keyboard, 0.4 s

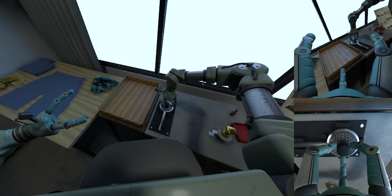R 147 561 435, 0 100 0, 79 0 62, 41, tips 0 -28 147, 25 14 146, -24 14 147. L -281 343 233, 78 7 62, 61 -28 -74, 142, tips 0 82 147, 71 -41 147, -71 -41 147. Base. Camera 616, 0 75 66, 100 0 0

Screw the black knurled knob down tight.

R> r1 q48
